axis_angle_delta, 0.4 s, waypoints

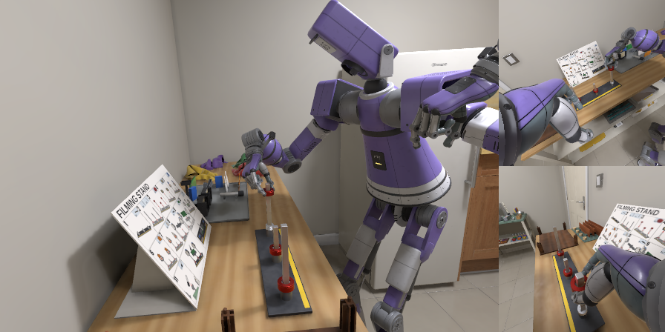R 434 -114 975, -24 52 -82, 90 44 1, 21, tips 16 22 124, 14 70 125, 7 45 62, -10 44 56. L 259 294 1163, -13 -22 -97, -86 50 0, 29, tips 15 -16 124, 15 -78 125, 7 -43 74, -10 -40 66. Base. Camera 858 626 1283, -43 -87 -25, -89 46 -6

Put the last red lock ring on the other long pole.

right position: 0.2 0.0 -5.5; rotation: 0.00 0.00 1.00 31.1; gripper: 0.6; thumb: 0.1 2.3 -0.6; index: 0.4 -2.2 -0.6; middle: 0.0 0.0 0.0; ring: 0.0 0.0 0.0
left position: 0.0 0.0 0.0; thumb: -0.1 0.1 0.0; index: 0.0 0.0 0.0; middle: 0.0 0.0 0.0; ring: 0.0 0.0 -0.1
base: 0.0 0.0 0.0
